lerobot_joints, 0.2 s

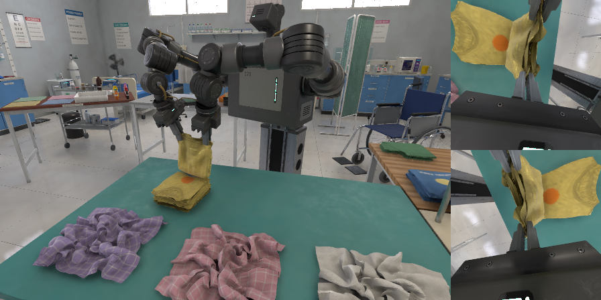R joints 113 14 -113 88 -71 45 62, 494 -104 982, -34 13 -93, 92 24 -30, 7. L joints 109 11 -102 95 -64 33 104, 469 5 983, -25 -27 -93, -94 -18 30, 5. Torso joints 674. Base. Camera 1061 580 1277, -71 -59 -37, -64 77 0
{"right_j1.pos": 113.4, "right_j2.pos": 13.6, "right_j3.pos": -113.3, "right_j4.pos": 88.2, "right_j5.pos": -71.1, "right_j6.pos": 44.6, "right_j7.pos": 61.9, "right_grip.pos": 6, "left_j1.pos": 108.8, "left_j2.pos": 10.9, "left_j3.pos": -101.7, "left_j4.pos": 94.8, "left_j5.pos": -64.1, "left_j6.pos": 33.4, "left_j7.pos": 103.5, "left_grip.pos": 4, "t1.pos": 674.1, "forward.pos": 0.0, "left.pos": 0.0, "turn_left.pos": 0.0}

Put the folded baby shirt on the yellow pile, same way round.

{"right_j1.pos": 112.7, "right_j2.pos": 13.9, "right_j3.pos": -113.7, "right_j4.pos": 88.9, "right_j5.pos": -70.1, "right_j6.pos": 43.8, "right_j7.pos": 62.5, "right_grip.pos": 6, "left_j1.pos": 107.7, "left_j2.pos": 11.3, "left_j3.pos": -101.8, "left_j4.pos": 95.1, "left_j5.pos": -63.5, "left_j6.pos": 32.8, "left_j7.pos": 103.5, "left_grip.pos": 0, "t1.pos": 673.5, "forward.pos": -0.1, "left.pos": 0.0, "turn_left.pos": 0.0}
